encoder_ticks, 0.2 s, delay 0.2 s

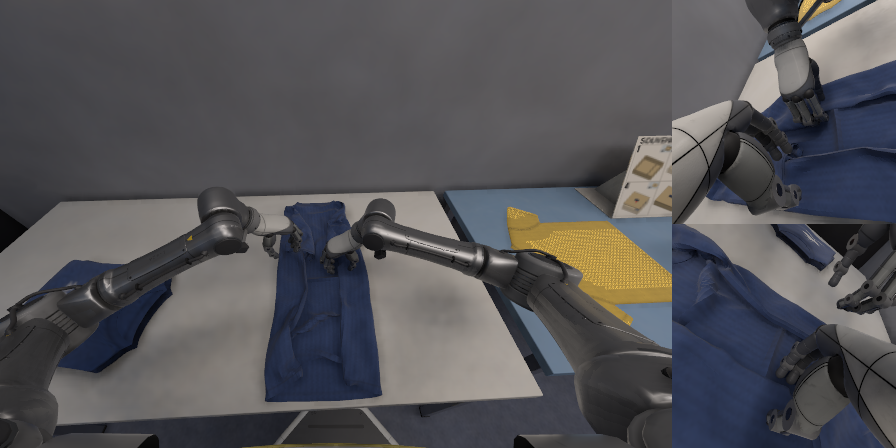R joints 47 35 -61 108 68 -63 -19, 540 -14 21, 0 -7 -100, 1 100 -7, 40, tips 14 22 134, 25 79 136, 7 79 135, -12 79 131. L joints 31 50 -40 127 56 -69 9, 543 148 107, 0 0 -100, -55 83 0, 40, tips 14 -23 134, 25 -79 136, 6 -79 135, -11 -80 132. Torso joints 745. Base. Head 0 46. Camera 136 1 645, 69 0 -72, 0 -100 0
2580,2452,1356,3278,2820,1330,1837,40,14,22,134,25,79,136,7,79,135,-12,79,131,2405,2614,1592,3495,2681,1263,2155,40,14,-23,134,25,-79,136,6,-79,135,-11,-80,132,745,0,0,2048,2049,2572

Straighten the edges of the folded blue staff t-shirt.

2578,2453,1358,3276,2828,1334,1825,29,15,27,134,25,71,136,7,73,135,-12,72,131,2405,2614,1592,3495,2681,1263,2155,40,14,-23,134,25,-79,136,7,-79,135,-11,-80,132,745,0,0,2048,2050,2572
